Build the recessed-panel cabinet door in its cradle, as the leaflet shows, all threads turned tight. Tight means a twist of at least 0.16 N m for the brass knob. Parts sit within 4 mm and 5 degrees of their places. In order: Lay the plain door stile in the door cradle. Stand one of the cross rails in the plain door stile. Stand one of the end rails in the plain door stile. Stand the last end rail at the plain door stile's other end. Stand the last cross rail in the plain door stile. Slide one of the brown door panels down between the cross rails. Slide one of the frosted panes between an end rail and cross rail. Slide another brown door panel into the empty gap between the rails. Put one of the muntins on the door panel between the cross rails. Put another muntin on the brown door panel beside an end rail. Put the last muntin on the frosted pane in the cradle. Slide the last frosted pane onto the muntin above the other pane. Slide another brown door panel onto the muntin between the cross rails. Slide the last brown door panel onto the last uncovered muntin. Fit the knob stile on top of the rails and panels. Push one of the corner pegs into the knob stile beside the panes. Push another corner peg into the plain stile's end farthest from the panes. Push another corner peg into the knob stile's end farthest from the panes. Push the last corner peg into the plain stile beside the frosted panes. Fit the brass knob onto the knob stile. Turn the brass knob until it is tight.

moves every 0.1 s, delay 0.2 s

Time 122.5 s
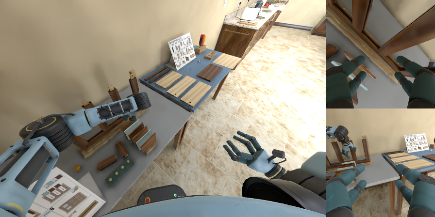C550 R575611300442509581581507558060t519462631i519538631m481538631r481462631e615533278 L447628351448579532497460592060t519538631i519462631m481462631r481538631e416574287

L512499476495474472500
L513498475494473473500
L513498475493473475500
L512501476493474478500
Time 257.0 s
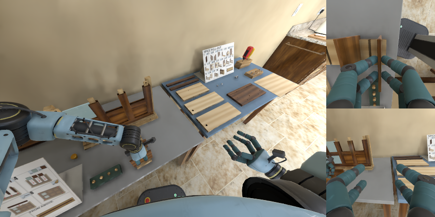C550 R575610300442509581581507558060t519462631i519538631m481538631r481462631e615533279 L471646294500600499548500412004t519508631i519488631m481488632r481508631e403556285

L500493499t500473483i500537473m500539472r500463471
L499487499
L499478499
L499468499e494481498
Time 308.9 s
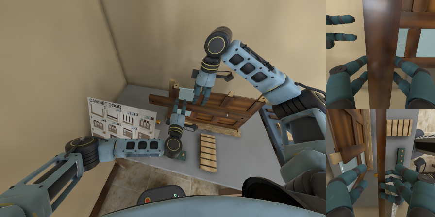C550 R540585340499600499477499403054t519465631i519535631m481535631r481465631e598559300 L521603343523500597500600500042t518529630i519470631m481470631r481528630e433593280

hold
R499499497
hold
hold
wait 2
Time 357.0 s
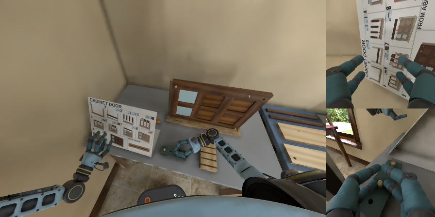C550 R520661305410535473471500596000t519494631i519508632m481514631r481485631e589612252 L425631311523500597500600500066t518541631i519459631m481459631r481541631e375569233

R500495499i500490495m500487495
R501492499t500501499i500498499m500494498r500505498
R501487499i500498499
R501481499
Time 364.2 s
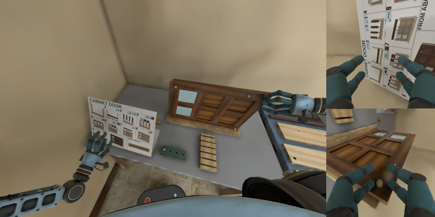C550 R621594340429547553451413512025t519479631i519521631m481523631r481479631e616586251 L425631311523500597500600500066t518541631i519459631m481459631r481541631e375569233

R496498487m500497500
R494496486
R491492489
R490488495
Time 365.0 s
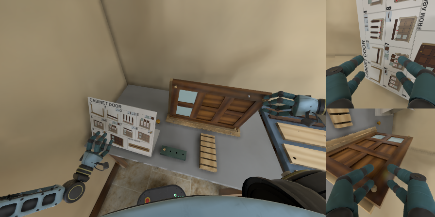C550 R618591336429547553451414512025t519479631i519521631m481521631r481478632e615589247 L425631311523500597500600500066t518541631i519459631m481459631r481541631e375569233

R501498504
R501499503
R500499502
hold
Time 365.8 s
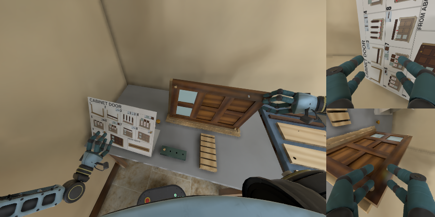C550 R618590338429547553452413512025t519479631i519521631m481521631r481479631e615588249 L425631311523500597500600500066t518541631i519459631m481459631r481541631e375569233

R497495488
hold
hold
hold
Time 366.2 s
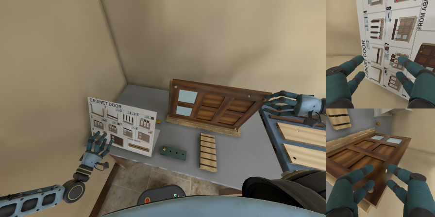C550 R617589334429547553451413512025t519479631i519521631m481521631r481480631e614589246 L425631311523500597500600500066t518541631i519459631m481459631r481541631e375569233

hold
R498496496t500502500i500497499m500496499r500502500e501499495
R494493493499501501500t500505498i500492497m500491497r500508498
R486494490496501502500t500501500i500497500m500497500r500502500
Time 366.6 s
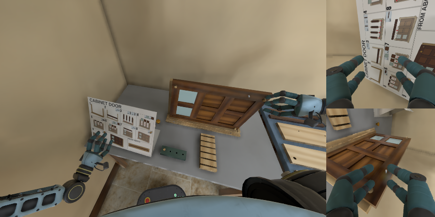C550 R617589334429547553452413512025t519479631i519521631m481521631r481480631e614589246 L425631311523500597500600500066t518541631i519459631m481459631r481541631e375569233

R476499489492501504500i500502501m500502501r500498501
R464508489487502507500t500498501
R453518489483502510500
R445527490480503512500
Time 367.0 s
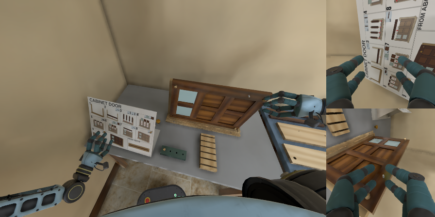C550 R611587331429548551454413518021t519481631i519518631m481518631r481482631e614590244 L425631311523500597500600500066t518541631i519459631m481459631r481541631e375569233

R440534491479503513500e486513482
R438537491478504514500
R436538491477504514500
R436538490477504514500
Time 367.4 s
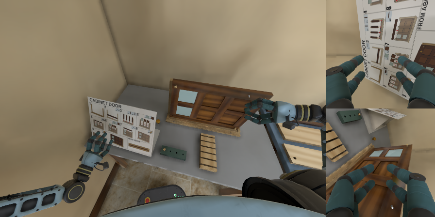C550 R593597328424549543467414539023t519480631i519520631m481520631r481480631e610595238 L425631311523500597500600500066t518541631i519459631m481459631r481541631e375569233

R435537489477505513500
R436537488477506513500
R435536488477506513500
R435536487477506513500e486509491
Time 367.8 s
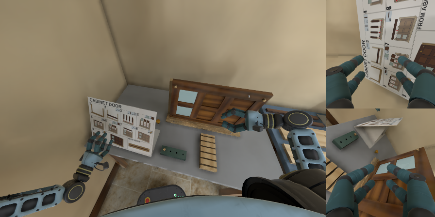C550 R571610325419547534482424563023t519480631i519520631m481520631r481480631e605599233 L425631311523500597500600500066t518541631i519459631m481459631r481541631e375569233

R435536487477506512500
R435535486477507512500
R435534486477507512500
R434534485477508512500
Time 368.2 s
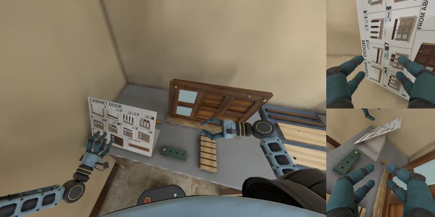C550 R549622321414543528498443582023t519480631i519520631m481520631r481480631e600603229 L425631311523500597500600500066t518541631i519459631m481459631r481541631e375569233

R434533485477508511500
R434533485476508510500
R435532485477507510500
R440533486479507509500
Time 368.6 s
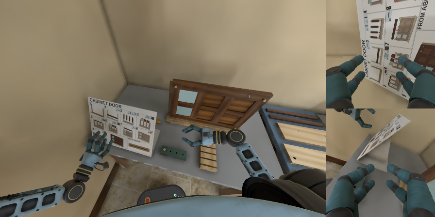C550 R527633316411538525512467594023t519480631i519520631m481520631r481480631e592607228 L425631311523500597500600500066t518541631i519459631m481459631r481541631e375569233

R448533487481506507500
R460531489486505505500
R472528492490503503500
R485522495494502502500
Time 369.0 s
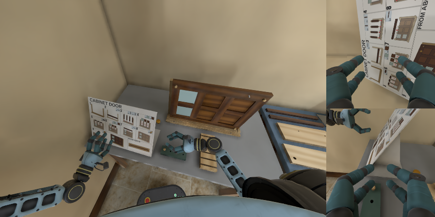C550 R507644312409535523522492597023t519480631i519520631m481520631r481480631e583612228 L425631311523500597500600500066t518541631i519459631m481459631r481541631e375569233

R494516497
R499509498
hold
hold
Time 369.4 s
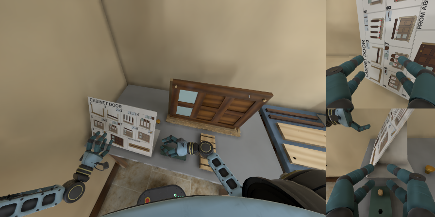C550 R502652310409534523524500597023t519480631i519520631m481520631r481480631e578614228 L425631311523500597500600500066t518541631i519459631m481459631r481541631e375569233

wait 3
R502500500
hold
R502500500
hold
hold
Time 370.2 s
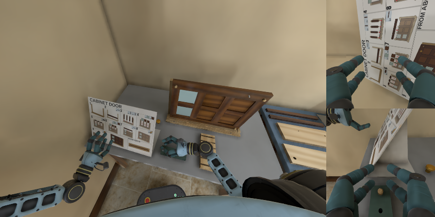C550 R502652310409534523524500597023t519480631i519520631m481520631r481480631e577614228 L425631311523500597500600500066t518541631i519459631m481459631r481541631e375569233

R501503499
R501507499
R501512499
R501515498
R501516498
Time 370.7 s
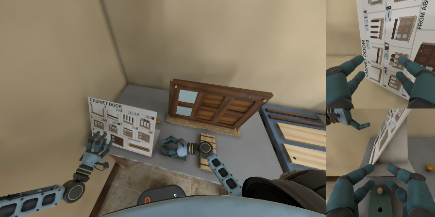C550 R502653310409535523524500597023t519480631i519520631m481520631r481480631e577614228 L425631311523500597500600500066t518541631i519459631m481459631r481541631e375569233

R501515498
R501511499
R501508499
R501505499
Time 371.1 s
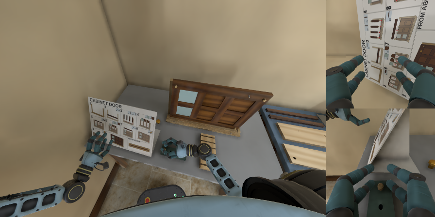C550 R502659310409534523524500597023t519480631i519520631m481520631r481480631e576615229 L425631311523500597500600500066t518541631i519459631m481459631r481541631e375569233

R501504499
hold
R501501500500499500500
hold
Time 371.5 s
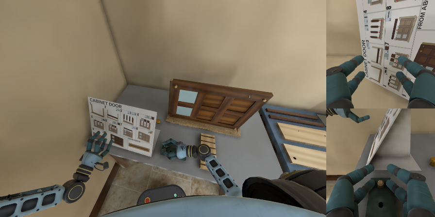C550 R502661310409534523524500597023t519480631i519520631m481520631r481480631e575615229 L425631311523500597500600500066t518541631i519459631m481459631r481541631e375569233

hold
R500500499m500501500
hold
Rt500504500i500495500m500495500r500506500
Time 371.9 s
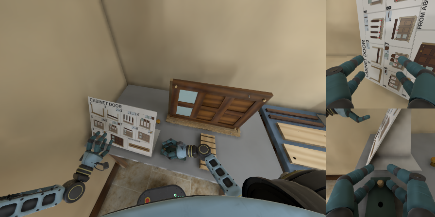C550 R502661310409534522523500597023t519480631i519520631m481520631r481480631e575615230 L425631311523500597500600500066t518541631i519459631m481459631r481541631e375569233

hold
Rt500504500i500495500
R501500500t500504500i500495500m500494500r500506500
Rt500504500i500495500m500494500r500506500
Rt500504500i500495500m500494500r500506500
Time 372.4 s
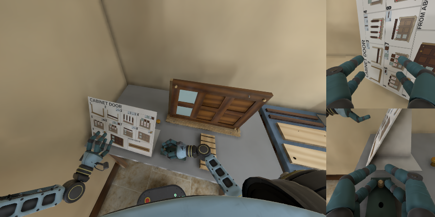C550 R502661310409534522523500597014t519484631i519515631m481516631r481484631e575615230 L425631311523500597500600500066t518541631i519459631m481459631r481541631e375569233

Rt500504500i500495500m500499499r500501499
Rt500504500i500495500r500501499
Rt500504500i500495500
Rt500504500i500495500
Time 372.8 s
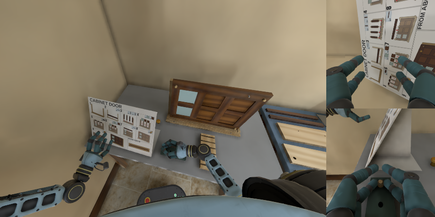C550 R502661310409534522523500597004t519489631i519510631m481514632r481486632e575615230 L425631311523500597500600500066t518541631i519459631m481459631r481541631e375569233

Rt500504500m500499500
Rt500502499i500496498m500495499r500506498
R501499499i500495497m500494498r500507497
R501498499
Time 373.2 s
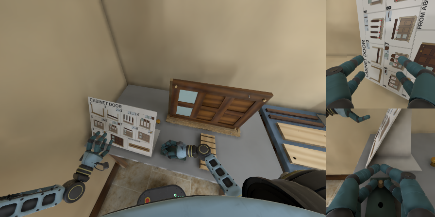C550 R502661310409534522523500597000t519493631i519506632m481514631r481486632e575615230 L425631311523500597500600500066t518541631i519459631m481459631r481541631e375569233

R501495499i500496498r500506498
R500492500t500502499
R500487500
R501481500
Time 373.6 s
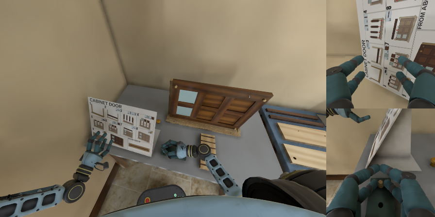C550 R502660310409535522523500597000t519492631i519505631m481514631r481487631e575615230 L425631311523500597500600500066t518541631i519459631m481459631r481541631e375569233

R501476501502499498500
R502475504504496495500
R502478510507492492500
R504482516511488487500e511502527
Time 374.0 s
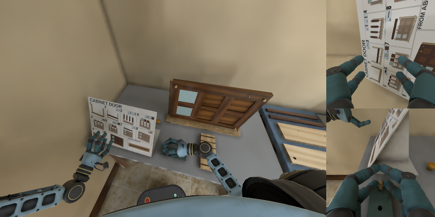C550 R502654310409536522523499597000t519492631i519505631m481513631r481487631e577614229 L425631311523500597500600500066t518541631i519459631m481459631r481541631e375569233

R505489520514484483500
R505496523516481480500
R506502525517479477500
R506505526517479476500
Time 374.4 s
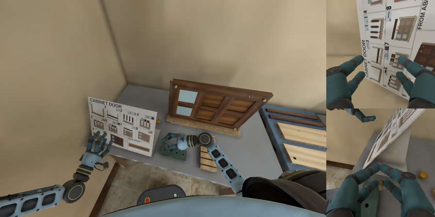C550 R503649315413548514507484598000t519492631i519505631m481513631r481487631e581615236 L425631311523500597500600500066t518541631i519459631m481459631r481541631e375569233

R507506526517479475500
R506505525517480475500
R506504525517480474500
R506504525517480474500
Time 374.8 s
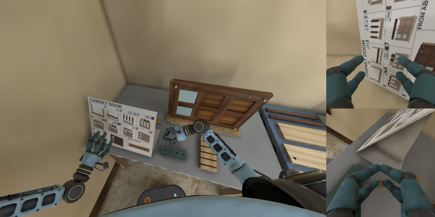C550 R505651324427568505476467591000t519492631i519505631m481513631r481487631e584614253 L425631311523500597500600500066t518541631i519459631m481459631r481541631e375569233

R506504525517480473500
R506503524517480473500i500497498
R506502524516480473500
R506502524516480473500
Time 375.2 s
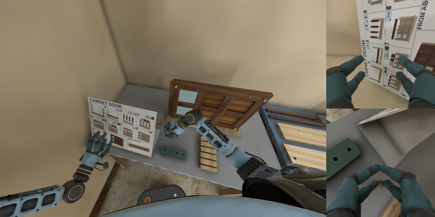C550 R507653333450586506444462574000t519492631i519505631m481513631r481487631e583611268 L425631311523500597500600500066t518541631i519459631m481459631r481541631e375569233

R506502523515480473500
R506502523515480473500
R506502522515481473500
R506503522515482474500
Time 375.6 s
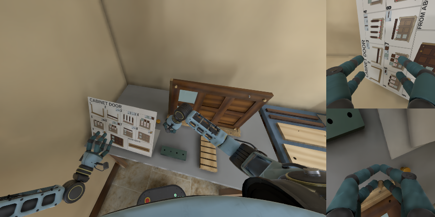C550 R510655341477596514418473551000t519492631i519506630m481513631r481487631e579607279 L425631311523500597500600500066t518541631i519459631m481459631r481541631e375569233

R506505521513484477500
R506509521510487482500
R505512519507491487500
R505514517504495492500
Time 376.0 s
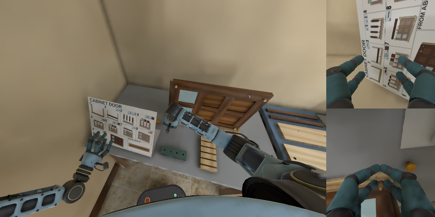C550 R512656349501596528405492529000t519492631i519506630m481513631r481487631e574604287 L425631311523500597500600500066t518541631i519459631m481459631r481541631e375569233

R504513513
R503511509501499499500
R502507506
hold
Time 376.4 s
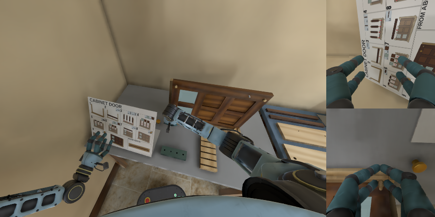C550 R514661355508594533403501523000t519492631i519506630m481513631r481487631e570602290 L425631311523500597500600500066t518541631i519459631m481459631r481541631e375569233

hold
hold
R502501501
R503503502501501500500
R504504504
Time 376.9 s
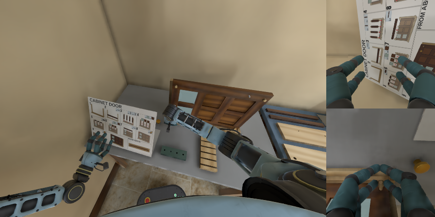C550 R514662357508594533403500523000t519492631i519506630m481513631r481487631e569602290 L425631311523500597500600500066t518541631i519459631m481459631r481541631e375569233

R504504505
R503503506
R502502505
R502500504
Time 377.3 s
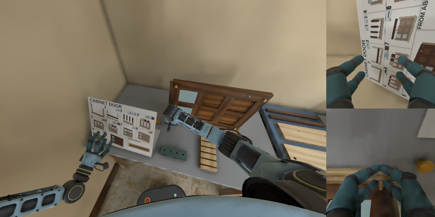C550 R515664358509594534403500524000t519492631i519506630m481513631r481487631e568602291 L425631311523500597500600500066t518541631i519459631m481459631r481541631e375569233

R502499503
R502499503
R502500504
R503500505
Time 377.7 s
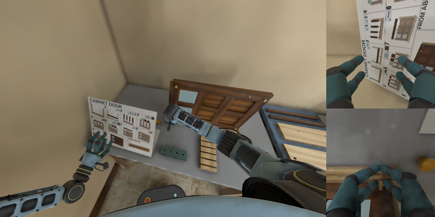C550 R515664360508594534403500524000t519492631i519506630m481513631r481487631e568602291 L425631311523500597500600500066t518541631i519459631m481459631r481541631e375569233

R503499506
R503499508
R503499509
R503499508
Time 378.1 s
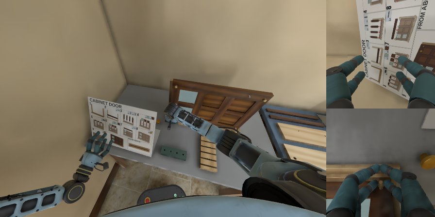C550 R516664362509594534403500524000t519492631i519506630m481513631r481487631e567601292 L425631311523500597500600500066t518541631i519459631m481459631r481541631e375569233

R503499506
hold
hold
hold
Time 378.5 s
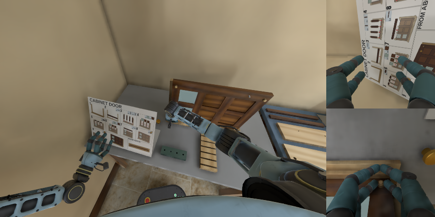C550 R516664365508594534403500524000t519492631i519506630m481513631r481487631e566600293 L425631311523500597500600500066t518541631i519459631m481459631r481541631e375569233

R501500500
Rt500498500i500501500m500498499r500503499
Rt500492501i500509501m500503500r500497500
Rt500487501i500514501m500507500r500492500
Ri500513500m500508500
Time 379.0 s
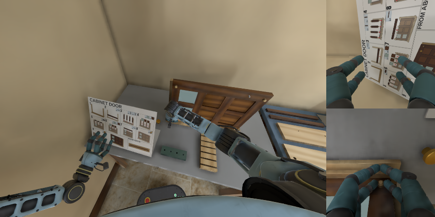C550 R516664365509594534403500524000t519492631i519506630m481513631r481487631e566600293 L425631311523500597500600500066t518541631i519459631m481459631r481541631e375569233

Ri500509500m500508500r500492500
R501499500r500494500
Rm500505500
Rm500504501r500497500
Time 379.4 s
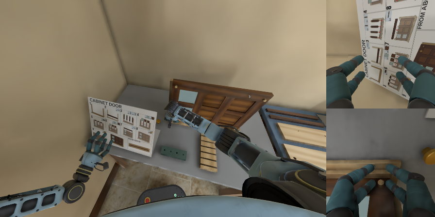C550 R516664365509594534403500524023t519480632i519519631m481519631r481480631e566600293 L425631311523500597500600500066t518541631i519459631m481459631r481541631e375569233

hold
R501500499
R500500495r500499500
R499500491m500499500
